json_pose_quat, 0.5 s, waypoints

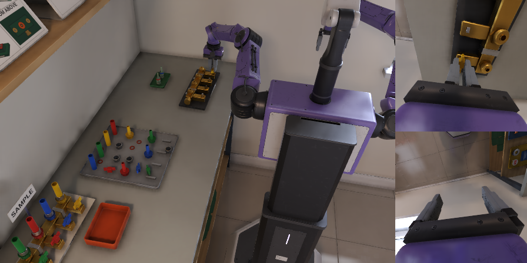R 544 -59 290, 0 0 -100, 0 100 0, 94. L 598 480 71, 0 0 -100, 2 100 0, 14. Base. Camera -910 156 1046, 71 19 -68, 26 -97 -1
{"right": {"position": [0.544, -0.059, 0.290], "rotation": [0.000, -0.001, -1.000, 0.000], "gripper": 0.094}, "left": {"position": [0.598, 0.480, 0.071], "rotation": [0.001, 0.009, 1.000, 0.001], "gripper": 0.014}, "base": [0.000, 0.000, 0.000]}

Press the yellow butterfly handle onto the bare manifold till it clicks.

{"right": {"position": [0.544, -0.059, 0.291]}, "left": {"position": [0.598, 0.479, 0.074], "rotation": [0.002, 0.004, 1.000, 0.002], "gripper": 0.027}, "base": [0.001, 0.000, -0.001]}
